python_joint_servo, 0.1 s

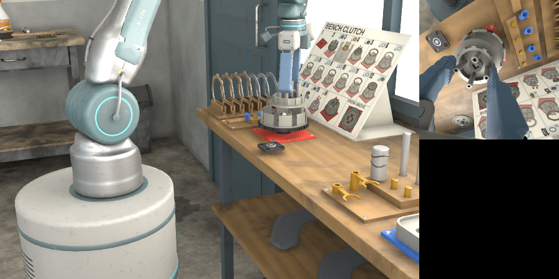R joints -5 22 95 0 62 57, 575 48 128, 2 0 -100, 79 61 2, 63. Torso joints 84. Base. Camera -291 -1059 437, 46 83 -31, 87 -49 -3
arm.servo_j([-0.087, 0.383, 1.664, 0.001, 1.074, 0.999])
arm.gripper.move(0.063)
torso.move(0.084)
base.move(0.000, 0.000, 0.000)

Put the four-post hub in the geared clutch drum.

arm.servo_j([-0.113, 0.385, 1.674, 0.002, 1.065, 1.088])
arm.gripper.move(0.053)
